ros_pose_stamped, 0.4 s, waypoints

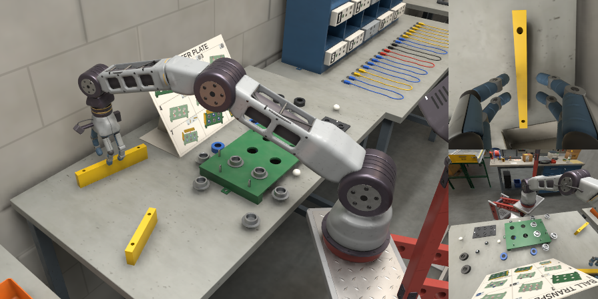R 983 -323 69, 0 0 -100, 60 -80 0, 44, tips 19 -30 147, 18 30 146, -18 30 146, -18 -31 146. Base. Camera 692 813 892, -5 -81 -58, -100 5 1
pose: {position: {x: 0.9831, y: -0.3226, z: 0.0687}, orientation: {x: -0.948, y: -0.319, z: 0.001, w: 0.001}}
gripper: {position: 0.0441}
thumb: {thumb_x: 0.0185, thumb_y: -0.0302, thumb_z: 0.1466}
index: {index_x: 0.0184, index_y: 0.0299, index_z: 0.1463}
middle: {middle_x: -0.0184, middle_y: 0.0305, middle_z: 0.1464}
ring: {ring_x: -0.0184, ring_y: -0.0305, ring_z: 0.1465}
base: {forward: 0.0000, left: 0.0000, turn_left: 0.000}

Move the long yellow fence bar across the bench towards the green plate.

pose: {position: {x: 0.9832, y: -0.3202, z: 0.0414}, orientation: {x: -0.948, y: -0.319, z: 0.001, w: 0.001}}
gripper: {position: 0.0308}
thumb: {thumb_x: 0.0185, thumb_y: -0.0220, thumb_z: 0.1465}
index: {index_x: 0.0184, index_y: 0.0233, index_z: 0.1463}
middle: {middle_x: -0.0184, middle_y: 0.0226, middle_z: 0.1464}
ring: {ring_x: -0.0184, ring_y: -0.0227, ring_z: 0.1465}
